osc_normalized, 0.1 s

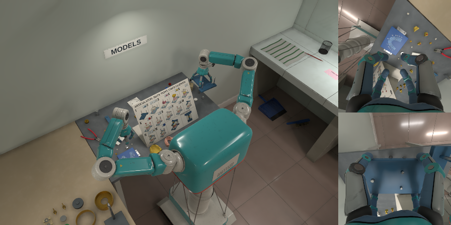R 486 -366 144, -2 -1 -100, -62 79 1, 120, tips 0 -65 124, 65 0 123, 0 68 123, -69 0 124. L 338 349 199, -1 1 -100, 24 97 0, 40, tips 0 27 123, 27 0 123, 0 -27 123, -27 0 123. Base. Camera -495 693 1474, 51 -40 -77, -60 -80 2

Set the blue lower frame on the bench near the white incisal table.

[0.021, 0.028, -0.002, -0.006, 0.004, 0.016, -0.66, 0.000, 0.000, 0.000, -0.006, 0.000, 0.000, 0.000, 0.000, 0.000, 0.000, 0.000, 0.000, -0.002, -0.004, 0.002, 0.000, 0.000, 0.000, 0.36, 0.000, 0.000, 0.000, 0.000, 0.000, 0.000, 0.000, 0.000, 0.000, 0.000, 0.000, 0.000, 0.000, 0.003, -0.012]
